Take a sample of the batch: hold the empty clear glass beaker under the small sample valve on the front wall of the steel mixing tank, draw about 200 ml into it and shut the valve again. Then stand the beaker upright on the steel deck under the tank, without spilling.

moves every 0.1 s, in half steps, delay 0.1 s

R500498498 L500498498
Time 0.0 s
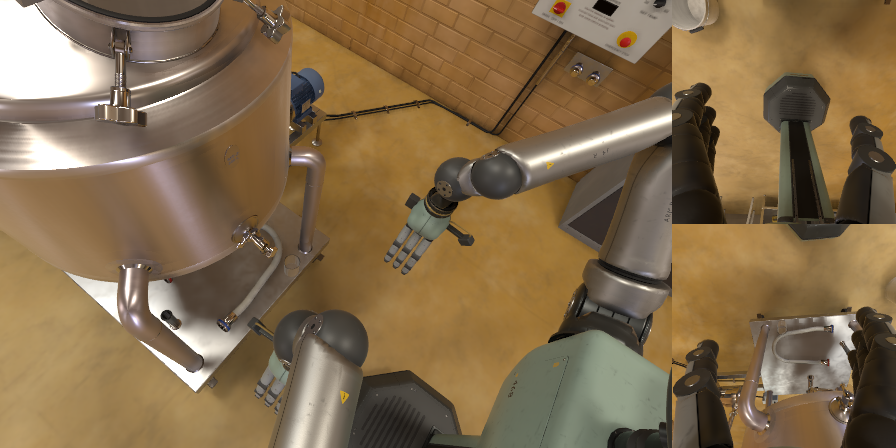C560 R570676341500600499441499420126t500425645i523574647m500574647r477574647e642575348 L506679273500600500560500580126t500576645i523426647m500426647r477426647e496594201

R496494509498504510500t500503500i500496500m500496500r500496500e517520521 L501486504503498503500t500496500i500504500m500504500r500504500e507488498
R487490528494512523500t500507500i500493500m500493500r500493500e551550544 L500464515509496504500t500492500i500508500m500508500r500508500e518470492
R480484555487522542500t500510500i500491500m500491500r500491500 L501438529516492508500t500490500i500510500m500510500r500510500e535450484
R471476575481530557500t500510500i500490500m500490500r500490500e618594548 L502414542524488512500t500490500i500510500m500510500r500510500e540444481
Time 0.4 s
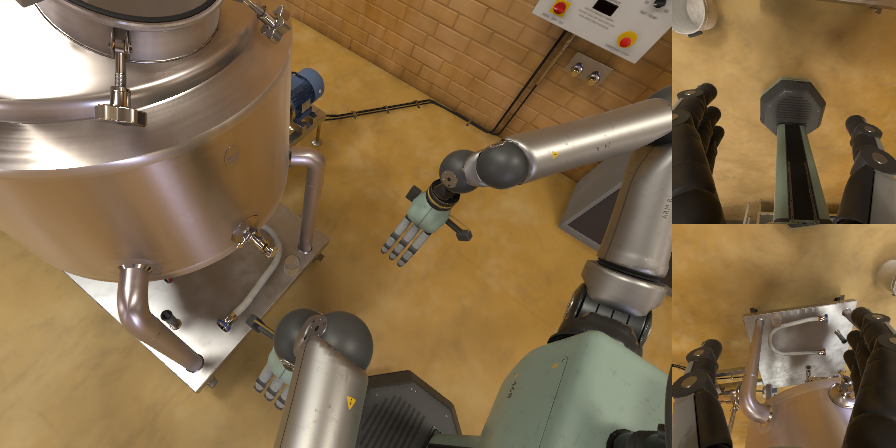C560 R565674347482598494435484426117t500431646i523566647m500566647r477566647e653585355 L505672277497600507557496582116t500568645i523434647m500434647r477434647e500588199

R467472589477536564500t500503501i500499500m500499500r500499500 L503400546527486515500t500491500i500510500m500510500r500510500e535454482
R466472593477542566500t500513502i500494501m500494501r500494501 L498400547527486515500t500493500i500510500m500510500r500510500e528466488
R470474594476544564500t500498499i500499499m500499499r500499499 L494404546527486515500t500494500i500511500m500511500r500511500e526472494
R474474594474544562500t500500498i500497499m500497499r500497499 L493402546527486515500t500494500i500511500m500511500r500511500e528472497
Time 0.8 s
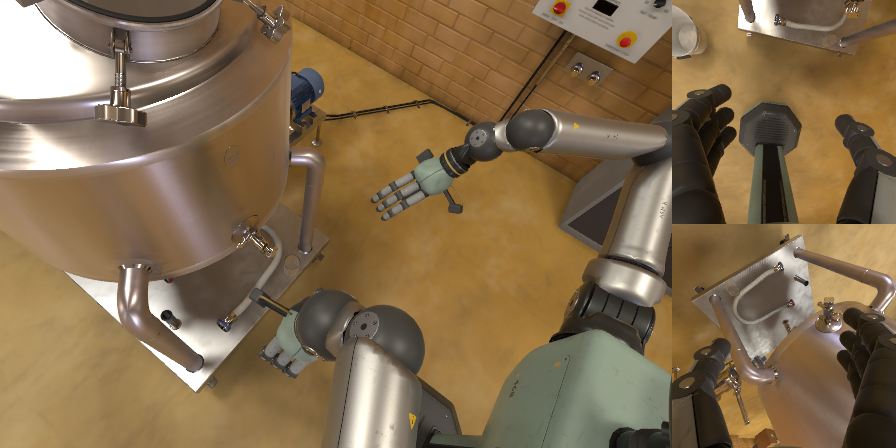C560 R557667367436576490435440453103t500440647i523560647m500560647r477560647e678615363 L505650288484595525549486586095t500559646i523447647m500447647r477447647e507579196

R481478592470546561500t500499499i500501500m500501500r500501500 L494400546528486513500t500493500i500511500m500511500r500511500e529472499
R486482589469548558500t500515501i500493501m500493501r500493501 L496400547528486513500t500492499i500511500m500511500r500511500
R490490588465548555500t500500499i500499500m500499500r500499500 L497400545527486515500t500491499i500511500m500511500r500511500
R493500583464548553500t500504500i500498500m500498500r500498500 L495402544527486515500t500491500i500510500m500510500r500510500
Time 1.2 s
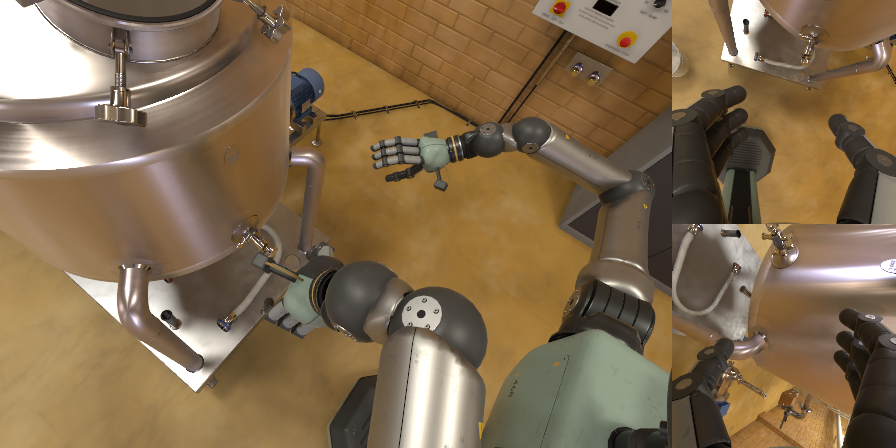C560 R553662386411545501455412488096t500443646i523557647m500557647r477557647e687641362 L503631298472588539542475587076t500552645i523459647m500459647r477459647e512574196

R493512575460548552500t500495498i500503499m500503499r500503499 L496402547529488516500t500490500i500505500m500505500r500505500
R493520566457548549500t500497499e498606467 L496402547529486516500t500490500i500504500m500504500r500504500
R490532555451546545500e486600467 L497402545527486515500t500490500
R485542542449544545500t500498500e470608465 L497402545527486515500t500500499
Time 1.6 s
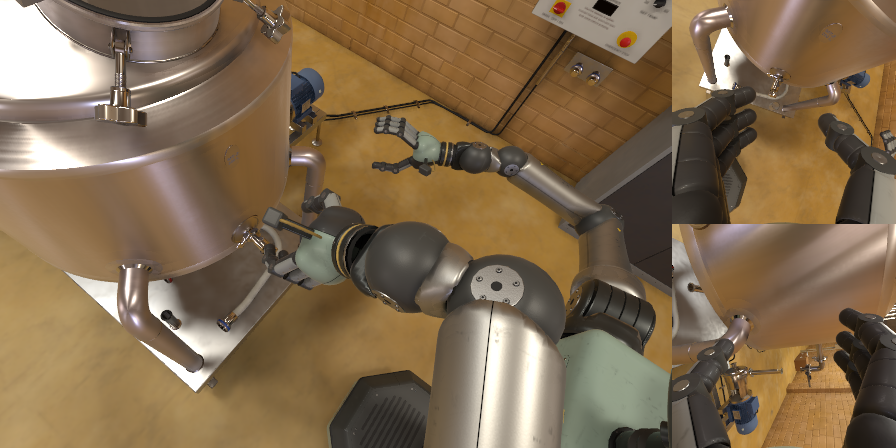C560 R551666405405513528498406535102t500440645i523559647m500559647r477559647e687672354 L502607310456572553537460584056t500540645i523466647m500466647r477466647e521567200

R478554523448542542500 L496404547527486515500t500491499i500506499m500506499r500506499
R467564508443540539500 L496402547529486516500t500498500i500500499m500500499r500500499
R455570489439538538500 L496402547529486516500i500499500m500499500r500499500e545480532
R444574469437534536500 L495404544527486515500t500498500e548480537
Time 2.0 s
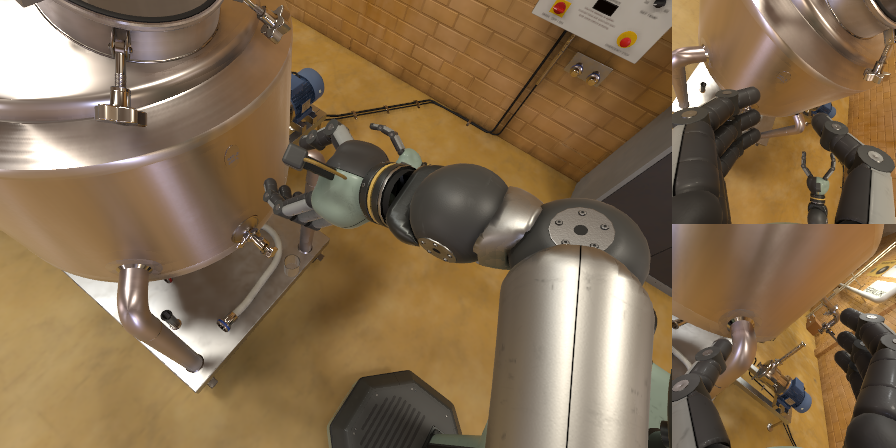C560 R546678409413504550533429562103t500439645i523559646m500559646r477559646e679692347 L501588320445557561534449579050t500537645i523469646m500469646r477469646e528564205

R431574445434528531500 L497402545529486516500e544488544
R421570428435522527500 L498400547529486518500e539496551
R424556427445516523500 L498412541525488515500e537500551
R434542434454512517500 L497426534522490512500e536500544
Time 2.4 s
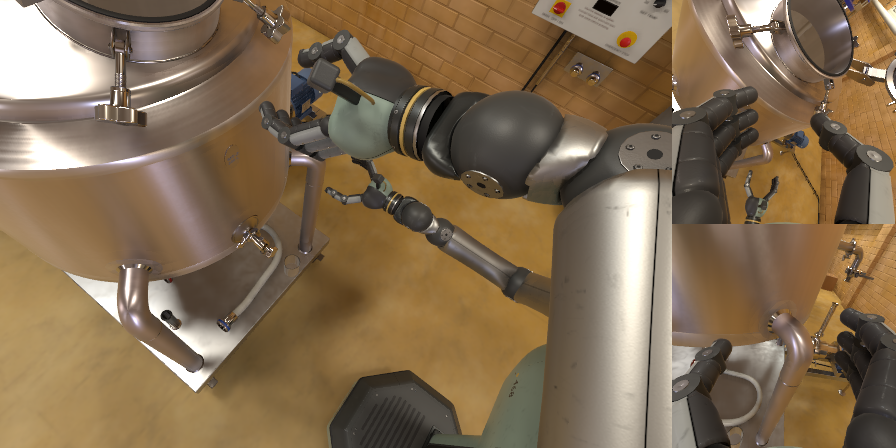C560 R531694398423514562558475578103t500439645i523559646m500559646r477559646e658713332 L499566331433538564532438571050t500535645i523467647m500467647r477467647e538561214

R451528448466510512500 L497444526518492511500
R467520461477506509500 L500458516513494507500
R481512477488502505500 L502474509507496504500
hold
